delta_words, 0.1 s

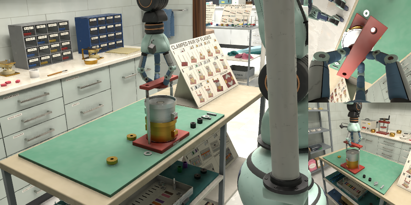R -1 279 1036, 2 100 -2, -81 2 59, 36, tips 0 -32 146, 15 15 144, -18 15 144. Base. Camera 499, -1 32 95, 100 4 0

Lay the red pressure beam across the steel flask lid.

R down 4 tipaway 0 close 15t500527488i476480482m524482483 B500500500
